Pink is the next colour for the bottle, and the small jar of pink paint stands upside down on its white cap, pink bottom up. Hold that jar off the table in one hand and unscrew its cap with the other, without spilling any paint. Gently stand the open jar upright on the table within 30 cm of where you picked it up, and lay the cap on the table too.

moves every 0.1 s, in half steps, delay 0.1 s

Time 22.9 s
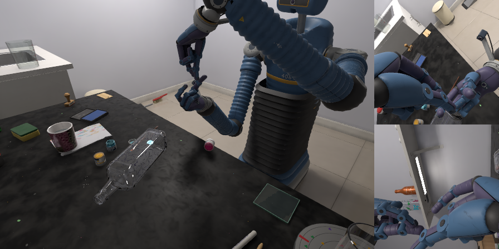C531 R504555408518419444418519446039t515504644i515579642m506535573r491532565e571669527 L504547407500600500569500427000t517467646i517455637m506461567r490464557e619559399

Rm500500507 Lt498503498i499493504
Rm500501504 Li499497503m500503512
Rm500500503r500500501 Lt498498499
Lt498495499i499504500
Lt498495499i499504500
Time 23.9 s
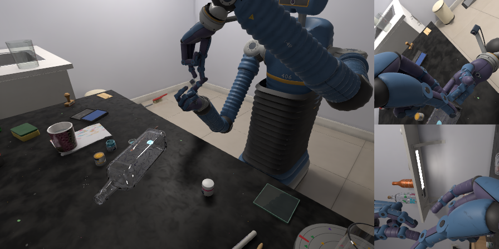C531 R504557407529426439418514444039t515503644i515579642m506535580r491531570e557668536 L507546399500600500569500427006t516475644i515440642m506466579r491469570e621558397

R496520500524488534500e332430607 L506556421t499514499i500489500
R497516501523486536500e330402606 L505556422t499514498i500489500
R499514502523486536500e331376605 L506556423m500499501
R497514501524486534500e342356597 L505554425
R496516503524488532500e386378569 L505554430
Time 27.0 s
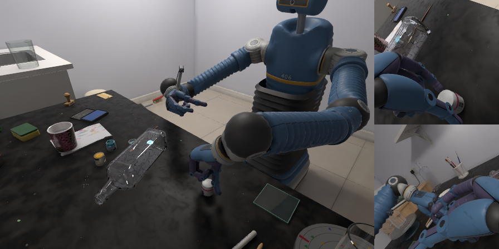C531 R506574405577507437438491422039t515503644i515579642m506535580r491531570e497622568 L512606350500600500569500427030t516492644i515428642m507466580r491468570e626577395

hold
Li500501500
Lt499496500i500505500
hold
Li500504500
Lt498496500i500505500
Lt498496500
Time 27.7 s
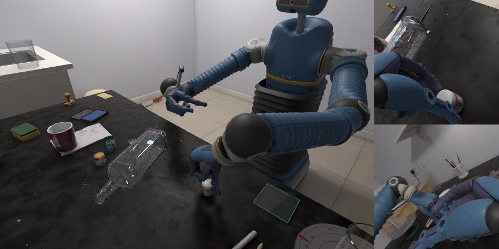C531 R506574405577507437438491422039t515503644i515579642m506535580r491531570e497622568 L512607350500600500569500427026t516489644i515431642m507465580r491468571e626577395

Lt498496500i500505500m500501500
Lt499495500i500505500
Lt499497500i500502499
Lt499490501i501509497m500501497r500500498
Lt499483501i502515494m500500496r500500496
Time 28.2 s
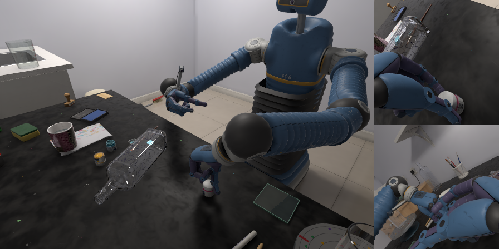C531 R506574405577507437438491422039t515503644i515579642m506535580r491531570e497622568 L512607350500600500569500427022t516487644i515436642m506465580r491468571e626577395

Lt500480501i502517494m500500496
Lt500480501i502518494m500500496r500500496
Lm500500496r500499496
Li501518494m501500496
Lt500483500m501500496r500499497
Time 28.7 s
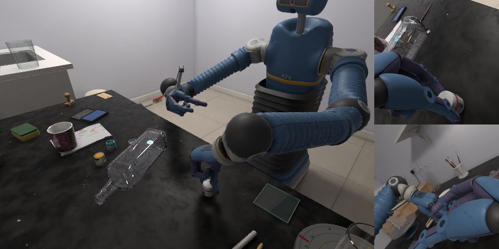C531 R506574405577507437438491422039t515503644i515579642m506535580r491531570e497622568 L512607350500600500569500427018t516483645i516436642m506464576r491468564e626577395

Lr500499497
hold
Lm500500496r500499497
L502492501
L502474501m500500496r500499498
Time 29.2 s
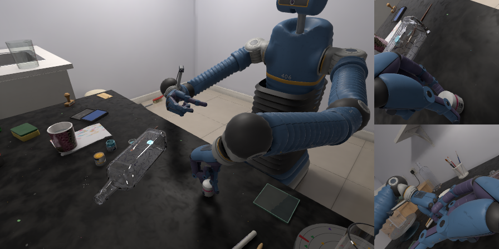C531 R506574405577507437438491422039t515503644i515579642m506535580r491531570e497622568 L512607350500600500569500427019t516483645i515436642m506463573r491466559e626577395

L503452506m500500496r499498499
L506430526
R503496502 L510422547m500500496
L516424566498500499500
L518430581e524508486
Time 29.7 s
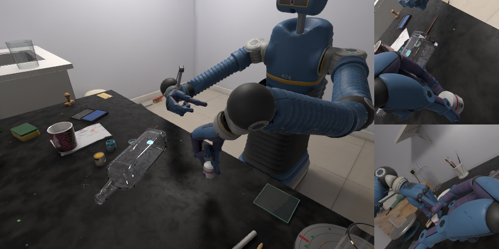C531 R506574405577507437438491422039t515503644i515579642m506535580r491531570e497622568 L513592356500600500569500427019t516483645i515437642m506463569r490464558e628574393

L519432589m501500497e523506488
L516430589e513502493
L514430590e504500497
L508436592e499498502
L495450591
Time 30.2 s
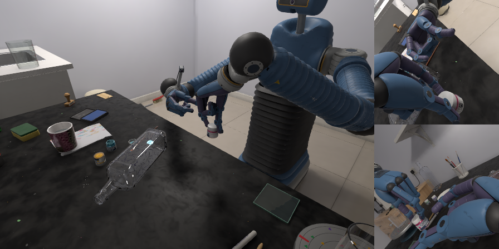C531 R506574405577507437438491422039t515503644i515579642m506535580r491531570e497622568 L517575380500600498569499428019t516483645i515437642m507463567r490464558e635576389

L480462585
L475476569
L480484548
L490490526
L497496510
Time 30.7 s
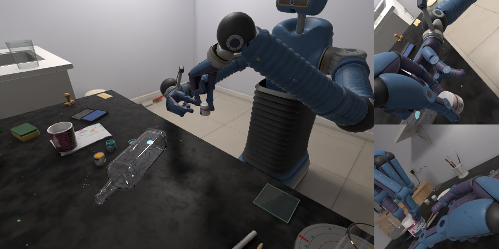C531 R506575405577507437438491422039t515503644i515579642m506535580r491531570e497622568 L512568397501600499569499427019t516483645i515437642m507463567r490464558e631574392

L503498499502500501500
hold
R504496500 L503496499
R513498493
R521498487
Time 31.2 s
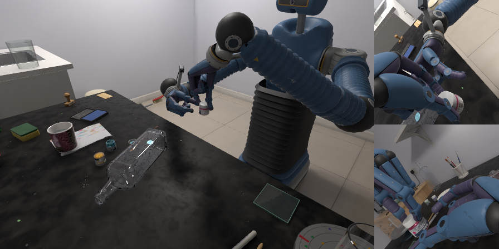C531 R506574405577507437438491422039t515503644i515579642m506535580r491531570e497622568 L512568398500600500569500427019t516483645i515437642m507463567r490464558e630574392

R530500480501498503500
R532502479503500504500e503494479
R532500484e502494485
R528498491e501498489
R523498497
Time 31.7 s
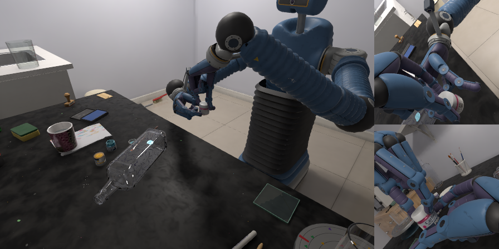C531 R513576400577509437438491422039t515503644i515579642m506535580r491531570e497621565 L512568398500600500569500427019t516483645i515437642m507463567r490464558e630574392

R516498500 L502496501
hold
hold
hold
Rt500502500i500497500
Rt500504500i500495500
